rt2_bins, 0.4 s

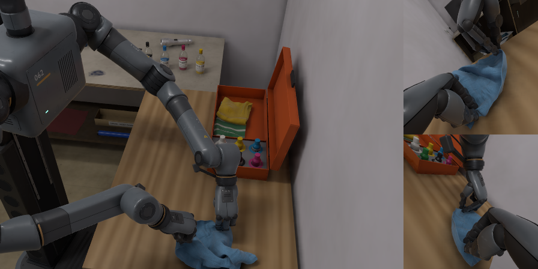R 544 -153 61, 0 1 -100, 87 49 0, 0, tips 15 40 124, 24 52 125, 6 46 124, -14 43 56. L 634 -48 18, 1 -3 -100, -38 92 -3, 0, tips 16 -35 125, 24 -50 125, 6 -49 125, -13 -40 61. Base. Camera 749 -743 1027, -19 71 -67, 95 30 4

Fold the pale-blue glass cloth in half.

0 128 128 128 128 128 128 255 128 128 128 128 128 128 128 128 128 128 128 128 128 129 138 128 128 128 255 128 128 128 128 128 128 128 128 128 128 128 126 128 128 128
